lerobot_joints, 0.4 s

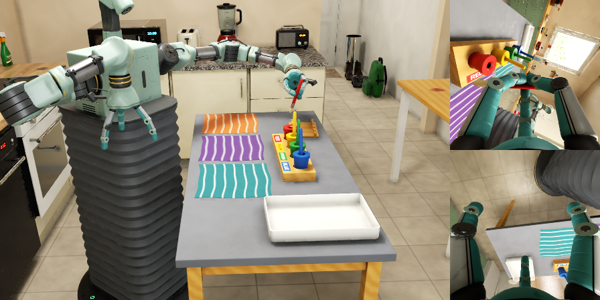R joints 102 56 -74 131 -116 133 120, 342 -248 252, 0 0 -100, 0 100 0, 142, tips 0 -82 147, 71 41 147, -71 41 147. L joints 37 85 -47 67 -38 81 -73, 480 521 197, 59 -75 -30, 69 27 67, 7, tips 0 10 145, 7 -1 144, -15 -8 146. Torso joints 387. Base. Camera 1314 -1033 739, -56 72 -41, 80 60 -3
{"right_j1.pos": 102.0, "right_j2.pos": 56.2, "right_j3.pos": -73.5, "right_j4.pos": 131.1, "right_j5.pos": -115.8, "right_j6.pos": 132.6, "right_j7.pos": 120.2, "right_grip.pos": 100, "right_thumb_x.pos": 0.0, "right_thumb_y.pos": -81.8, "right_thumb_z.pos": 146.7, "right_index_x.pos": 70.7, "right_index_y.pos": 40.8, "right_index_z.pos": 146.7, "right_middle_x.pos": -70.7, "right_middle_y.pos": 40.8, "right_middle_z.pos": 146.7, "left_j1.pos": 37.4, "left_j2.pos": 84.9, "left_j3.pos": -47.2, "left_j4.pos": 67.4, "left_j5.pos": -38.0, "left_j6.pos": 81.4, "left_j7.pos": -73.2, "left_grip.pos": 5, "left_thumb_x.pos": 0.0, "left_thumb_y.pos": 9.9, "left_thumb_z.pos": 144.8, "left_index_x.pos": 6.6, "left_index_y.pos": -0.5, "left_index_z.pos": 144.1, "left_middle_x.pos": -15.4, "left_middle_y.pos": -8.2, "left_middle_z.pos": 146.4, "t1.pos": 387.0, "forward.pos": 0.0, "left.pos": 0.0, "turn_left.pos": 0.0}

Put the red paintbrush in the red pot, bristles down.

{"right_j1.pos": 102.0, "right_j2.pos": 56.2, "right_j3.pos": -73.5, "right_j4.pos": 131.2, "right_j5.pos": -115.8, "right_j6.pos": 132.6, "right_j7.pos": 120.2, "right_grip.pos": 100, "right_thumb_x.pos": 0.0, "right_thumb_y.pos": -81.8, "right_thumb_z.pos": 146.7, "right_index_x.pos": 70.7, "right_index_y.pos": 40.8, "right_index_z.pos": 146.8, "right_middle_x.pos": -70.7, "right_middle_y.pos": 40.8, "right_middle_z.pos": 146.8, "left_j1.pos": 38.1, "left_j2.pos": 76.0, "left_j3.pos": -44.8, "left_j4.pos": 60.8, "left_j5.pos": -39.5, "left_j6.pos": 95.6, "left_j7.pos": -93.5, "left_grip.pos": 0, "left_thumb_x.pos": 0.0, "left_thumb_y.pos": 3.0, "left_thumb_z.pos": 141.4, "left_index_x.pos": -5.4, "left_index_y.pos": 0.5, "left_index_z.pos": 138.1, "left_middle_x.pos": -1.0, "left_middle_y.pos": 1.2, "left_middle_z.pos": 138.4, "t1.pos": 387.0, "forward.pos": 0.0, "left.pos": -0.1, "turn_left.pos": 0.0}
